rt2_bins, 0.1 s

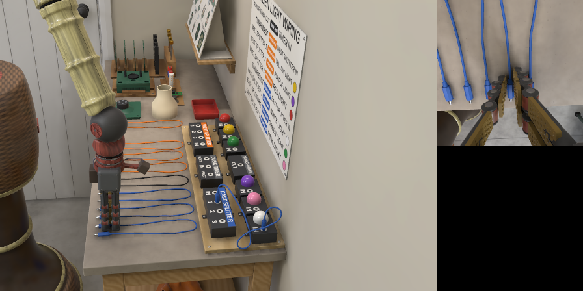R 347 -515 20, -5 0 -100, -20 -98 1, 11. Base. Camera 234 -1509 831, 32 80 -51, 94 -34 5

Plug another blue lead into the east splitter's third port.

0 128 128 128 128 128 128 242 128 128 128
